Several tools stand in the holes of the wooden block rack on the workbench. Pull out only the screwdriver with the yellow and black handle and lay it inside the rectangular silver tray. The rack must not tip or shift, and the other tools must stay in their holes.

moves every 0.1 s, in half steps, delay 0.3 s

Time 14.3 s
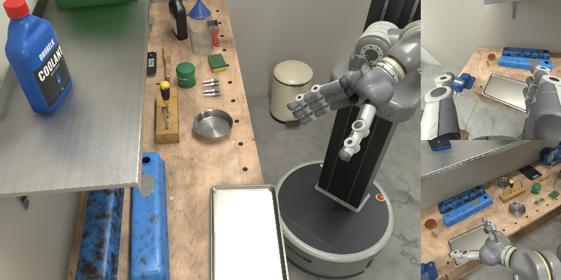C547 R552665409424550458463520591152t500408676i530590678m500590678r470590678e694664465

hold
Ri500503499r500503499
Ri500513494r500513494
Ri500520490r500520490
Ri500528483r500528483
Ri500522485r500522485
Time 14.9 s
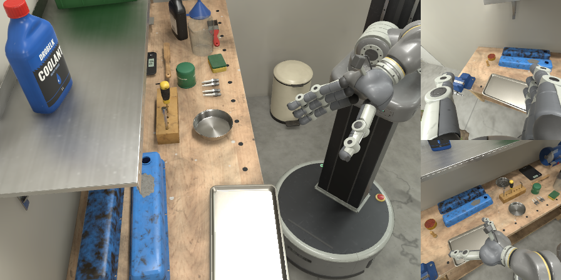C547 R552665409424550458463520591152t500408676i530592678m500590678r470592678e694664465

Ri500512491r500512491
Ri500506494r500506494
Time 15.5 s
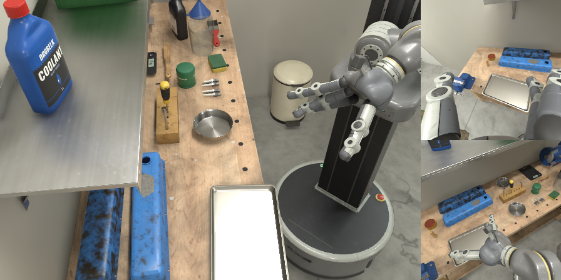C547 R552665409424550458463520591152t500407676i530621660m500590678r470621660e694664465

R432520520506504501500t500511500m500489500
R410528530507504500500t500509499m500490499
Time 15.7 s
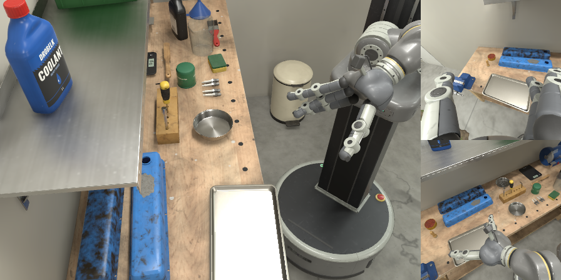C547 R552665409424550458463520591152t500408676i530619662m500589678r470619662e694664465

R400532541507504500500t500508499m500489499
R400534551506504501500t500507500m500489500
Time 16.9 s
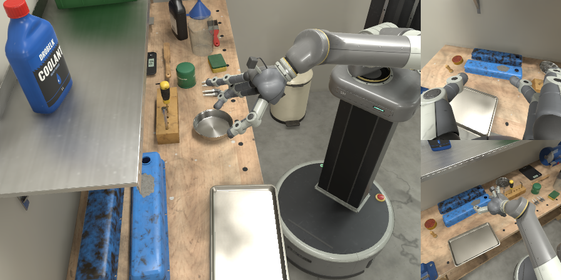C547 R498687447421555474472505596090t500439676i530619662m500552678r470619662e652645445

R457542602509506499500t500503500i500506495m500501500r500506495
R459542603507506500500t500501500m500505501
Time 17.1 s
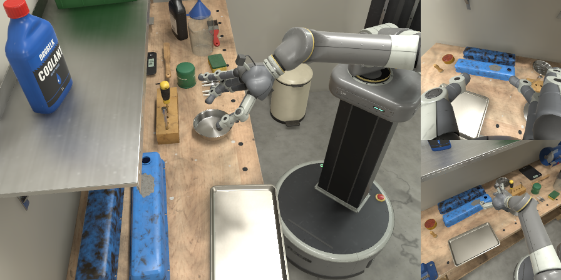C547 R492692458420555477474503596083t500444676i530619662m500551678r470619662e643643443

R460540604507504500500t500499500i500508493m500513502r500508493
R464542607508504497500i500503497r500503497
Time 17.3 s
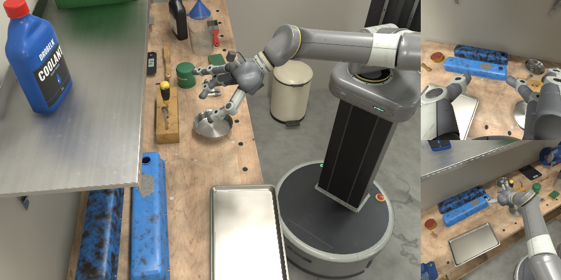C547 R486696469420556480476499597068t500447676i530618663m500538677r470618663e633642442

R467542607508506497500t500501500
R469542606509506499500
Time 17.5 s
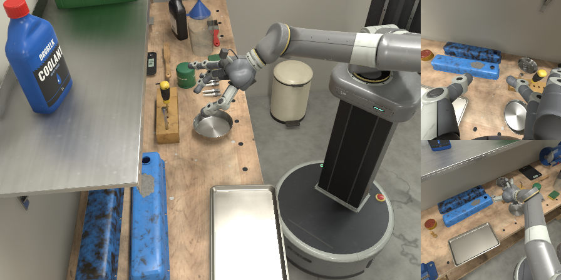C547 R482701481419557483478497597076t500447676i530623659m500546678r470623659e623642441

R469544606509506499500
R469544606506506498500
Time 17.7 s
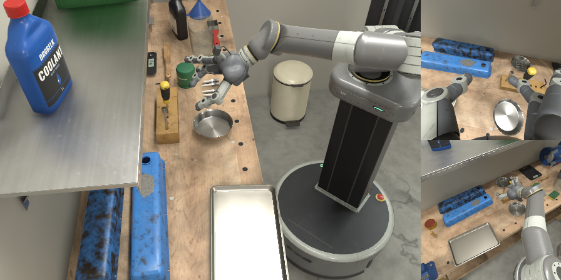C547 R478705493420558486479494598079t500447676i530625657m500549678r470625657e611641442

R472542600506504498500
R476538587506502498500
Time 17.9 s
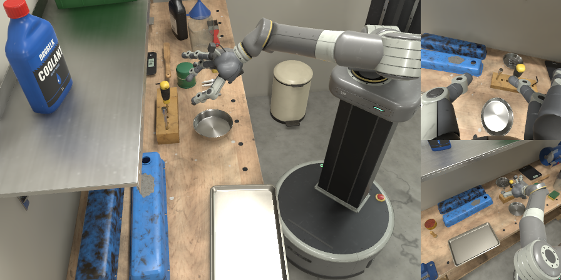C547 R474710505420559490481491598079t500447676i530625657m500550678r470625657e600642444

R480530565
R484522541
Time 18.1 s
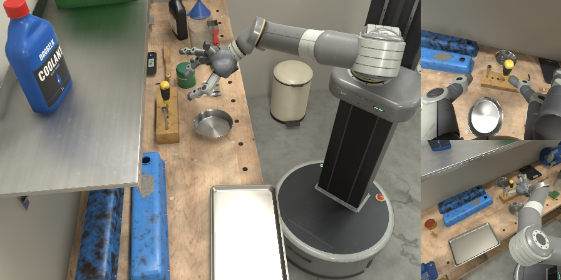C547 R471715516420559493483489598079t500448676i530625657m500550678r470625657e588644447

R489514519500502500500
hold
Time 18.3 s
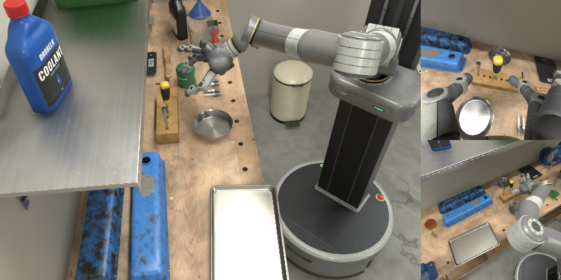C547 R468719525420560494483487598079t500448676i530625657m500550678r470625657e577646451

R500500500
hold
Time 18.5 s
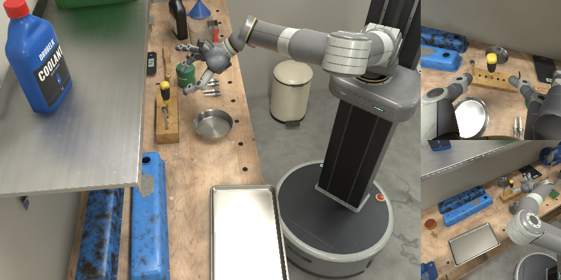C547 R466722529420560494483487598079t500448676i530625657m500550678r470625657e572647454

Rm500499500
R492502498502500499500t500505500m500495500
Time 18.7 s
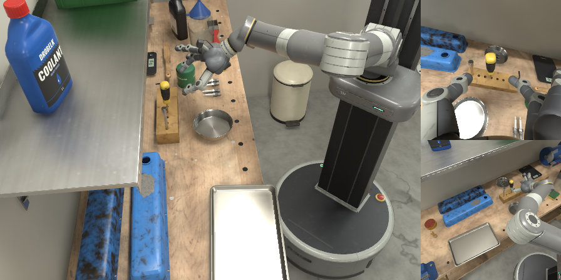C547 R466722529420560494483487598079t500448676i530625657m500550678r470625657e571648454

R482508498
R469514496503502498500m500495500
R459520496505502497500t500505500m500495500e482532495
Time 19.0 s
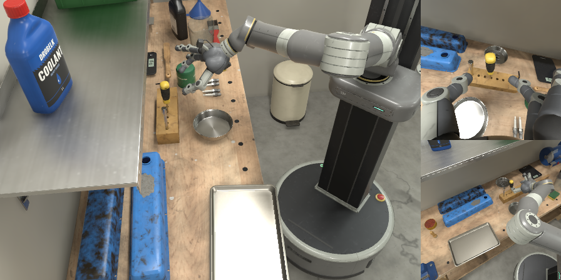C547 R466722529420560495484487598079t500448676i530625657m500550678r470625657e571648454

R458524494505502497500t500505500m500495500e479536497
R460528497503502498500t500505500m500495500e478534500
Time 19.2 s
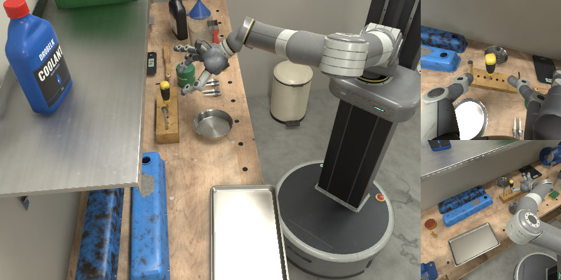C547 R464723529420560495483486598073t500450676i530625657m500546679r470625657e570649454

R463526498502500499500t500505500m500494500
R468522499502500499500t500505500m500494500
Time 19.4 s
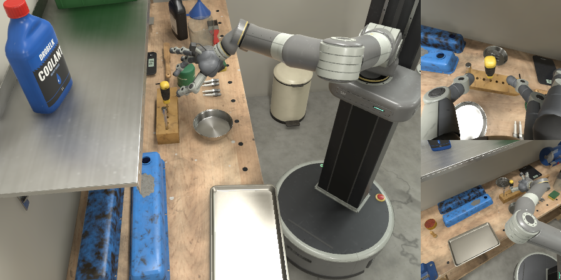C547 R459725529421562497484485597068t500452676i530625657m500544679r470625657e568652454

R477518501t500505500m500494500
R484512498t500506500m500494500
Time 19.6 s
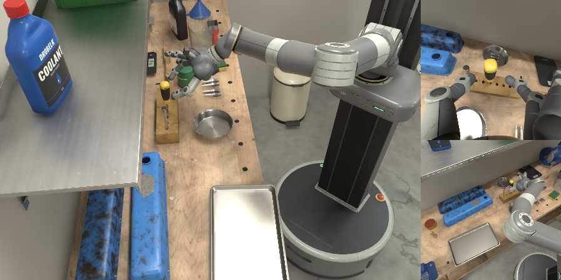C547 R455728528422563498484484597063t500455676i530625657m500541679r470625657e565656454

R493506500t500506499m500494499
R498502501t500506499m500494499
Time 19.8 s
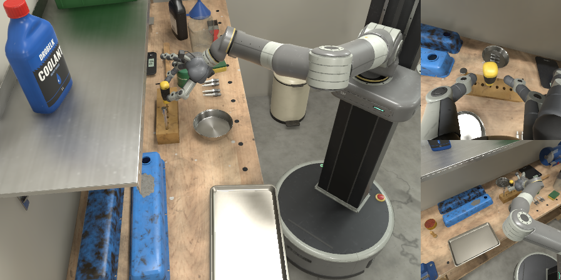C547 R451731528422563498484483597057t500458676i530625657m500538679r470625657e563659455

Rt500506500m500494500
Rt500505500m500495500
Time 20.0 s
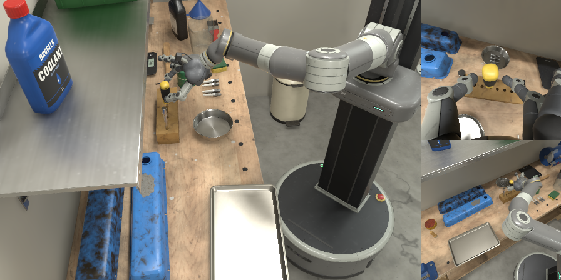C547 R449732528422563498484483597051t500460676i530625657m500534679r470625657e562660455

Rt500505500m500495500
Rt500505500m500495500
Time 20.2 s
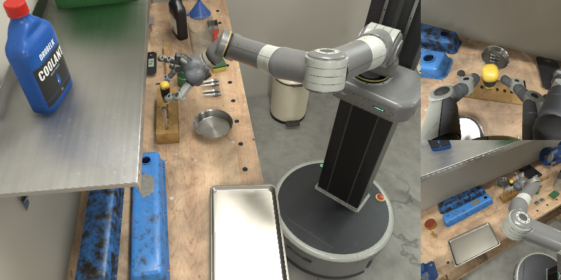C547 R449733528422563499484483597044t500464676i530625657m500531678r470625657e561660455

Rt500505500m500495500
Rt500505500m500495500
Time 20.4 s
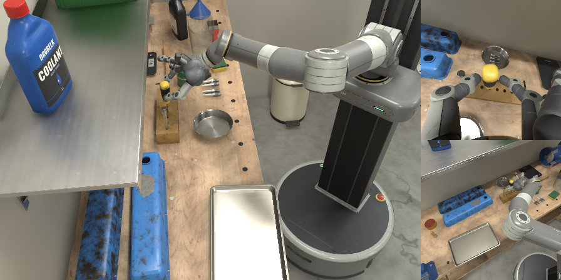C547 R449733528422563499484483597037t500467676i530625657m500528678r470625657e561660455

Rt500505500m500495500
Rt500506498i500499501m500490497r500499501
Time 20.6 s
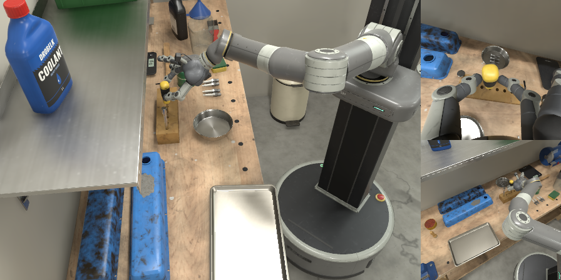C547 R449733528422563499484483597032t500470676i530625657m500525678r470625657e561660455

Rt500517494i500494505m500473488r500494505
Rt500528487i500493506m500458476r500493506
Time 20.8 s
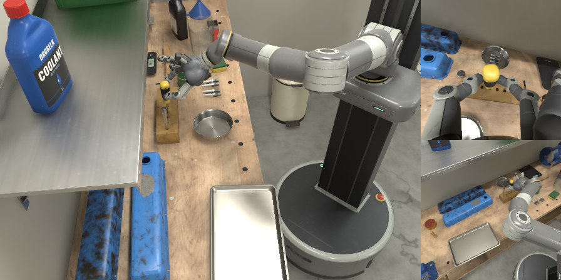C547 R449733528422563499484483597027t500472676i530625657m500523678r470625657e561660455

R500500500t500530486i500492506m500455474r500492506
R500496500t500531486i500492506m500455474r500492506
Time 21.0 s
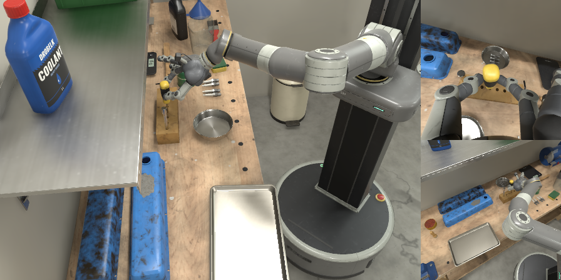C547 R449732528422563499484483597026t500473676i530625657m500522679r470625657e561660455

R500488500i500492506r500492506
R501478497t500530487i500492505r500492505
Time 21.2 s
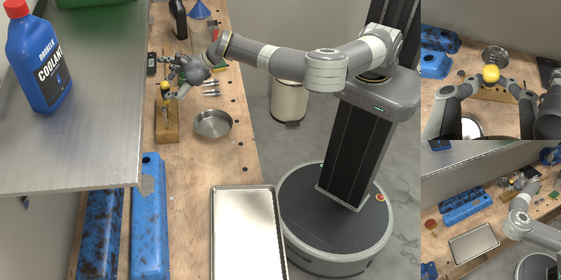C547 R449733528422563499484483597023t500474675i530620661m500520678r470620661e561660455

R502468496i500492505r500492505
R501458497i500492505r500492505
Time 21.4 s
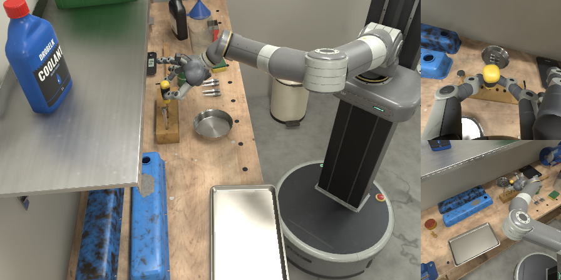C547 R449732528422563499484483597022t500475675i530616664m500521677r470616664e561660455

R501450497i500492505r500492505
R501448494i500492505r500492505
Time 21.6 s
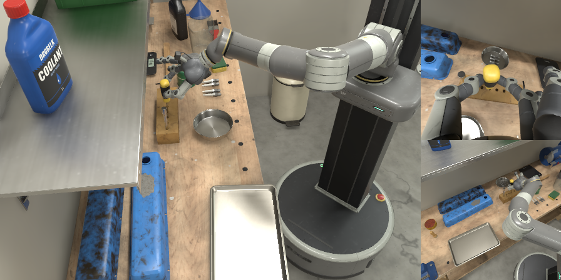C547 R449730528422563499484483597022t500475675i530611667m500521677r470611667e562659455

R502450496i500492504r500492504
R502458496e513480501
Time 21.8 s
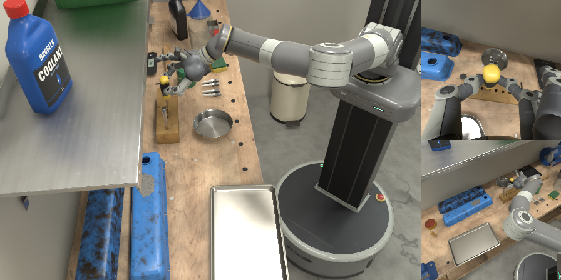C547 R449726528422563499484483597022t500475675i530606670m500521678r470606670e564656455

R501466497
R499480498i500497501r500497501
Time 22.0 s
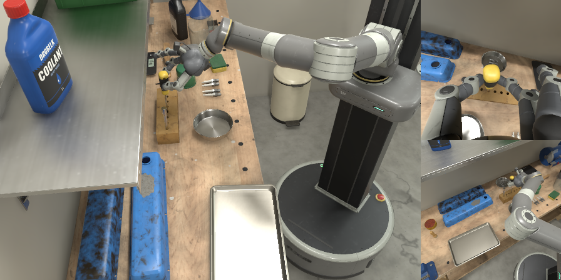C547 R449720527422563499484483597022t500475675i530601673m500521678r470602673e566652456

R500492500
hold
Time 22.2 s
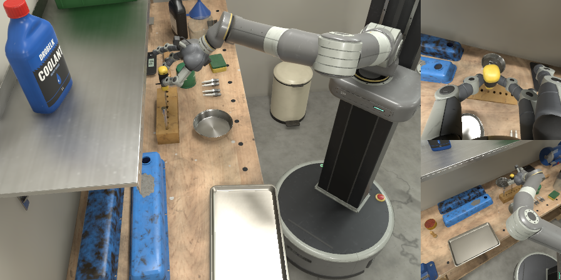C547 R449715527422563499484483597022t500475675i530597675m500521678r470597675e567649456

hold
Ri500510495r500510495
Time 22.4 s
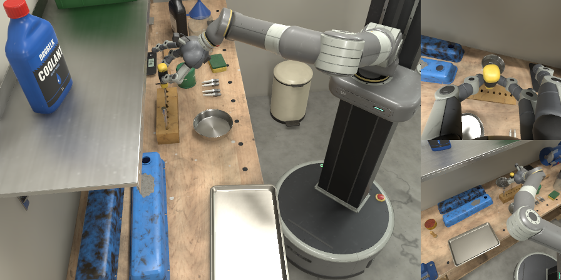C547 R449713526422563499484483597022t500475675i530596676m500521678r470596676e568648456

Ri500518490r500518490
Ri500518490r500518490
Ri500517488r500517488
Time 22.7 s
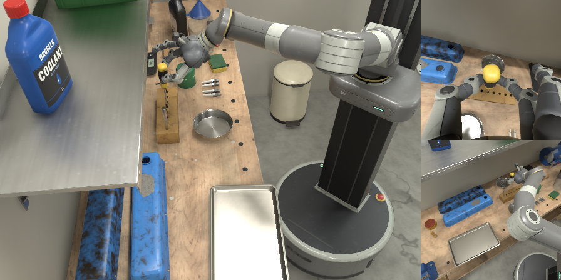C547 R449713527422563499484483597022t500475675i530594676m500521678r470594676e568648456

Ri500515488r500515488
Ri500512490r500512490
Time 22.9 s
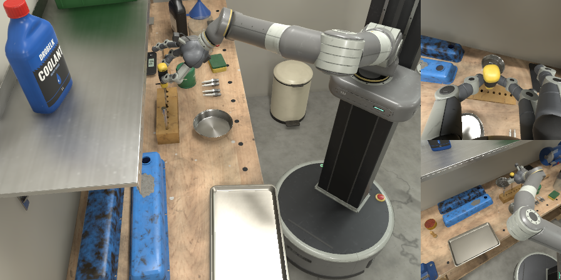C547 R449713527422563499484483597022t500475675i530602672m500521678r470602672e568648456

Ri500507495r500507495
Ri500503498r500503498
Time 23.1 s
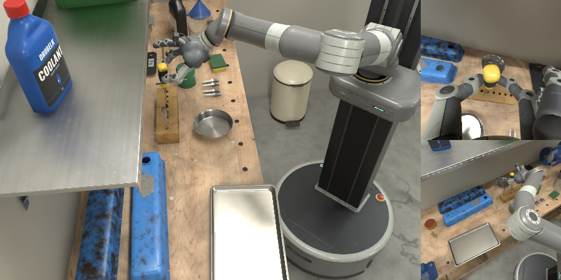C547 R449713527422563499484483597022t500475675i530613666m500521678r470613666e568648456

hold
hold
